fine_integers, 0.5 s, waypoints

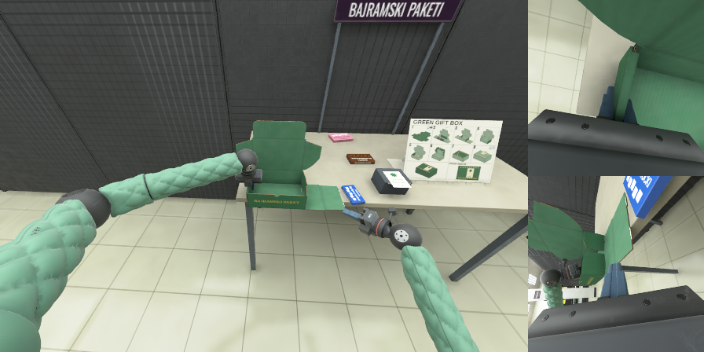R 648 -381 31, 80 52 -30, 3 -52 -85, 0. L 842 4 24, 33 -5 -94, -13 -99 0, 9. Base. Camera 145 -9 643, 78 -6 -62, -7 -100 0
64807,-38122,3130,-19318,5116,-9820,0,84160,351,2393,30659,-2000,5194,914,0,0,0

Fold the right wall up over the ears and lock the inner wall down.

66338,-38710,-1392,-18225,7075,-9976,0,84136,385,1858,30616,-2001,5378,496,2,0,5
